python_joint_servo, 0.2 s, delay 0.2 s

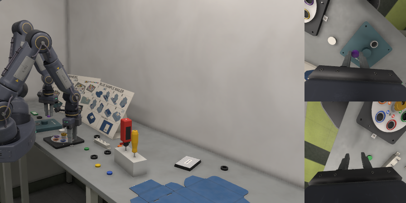R joints -41 45 -19 116 -9 31 61, 370 -47 76, -1 0 -100, 44 90 -1, 36. L joints -5 6 -47 141 -28 23 42, 215 351 95, 0 0 -100, -86 51 0, 24. Torso joints 588. Base. Camera 443 -1583 651, 21 95 -24, 98 -20 4
right.servo_j([-0.714, 0.778, -0.329, 2.017, -0.158, 0.545, 1.060])
right.gripper.move(0.036)
left.servo_j([-0.083, 0.104, -0.814, 2.469, -0.484, 0.409, 0.738])
left.gripper.move(0.024)
torso.move(0.588)
base.move(0.000, 0.000, 0.000)

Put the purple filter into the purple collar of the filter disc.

right.servo_j([-0.714, 0.777, -0.329, 2.018, -0.158, 0.544, 1.060])
left.servo_j([-0.430, 0.284, -0.711, 2.553, -0.509, 0.321, 1.268])
left.gripper.move(0.018)
base.move(0.000, 0.000, -0.001)
